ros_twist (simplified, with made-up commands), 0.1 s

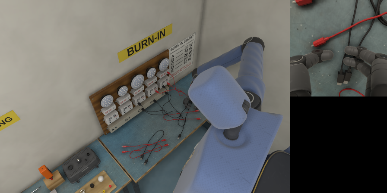R 496 -693 4, -1 10 -100, 94 33 2, 24, tips 0 -24 159, 15 23 160, -15 23 160. Base. Camera 8 395 1424, 47 -50 -73, -78 -61 -8

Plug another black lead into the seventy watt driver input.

twist: {linear: {x: -0.049, y: -0.006, z: -0.001}, angular: {x: 0.00, y: 0.00, z: 0.00}}
gripper: {position: 0.024}
thumb: {thumb_x: 0.000, thumb_y: 0.000, thumb_z: 0.000}
index: {index_x: 0.000, index_y: 0.000, index_z: 0.000}
middle: {middle_x: 0.000, middle_y: 0.000, middle_z: 0.000}
cmd_vel: {linear: {x: 0.000, y: 0.000}, angular: {z: 0.00}}
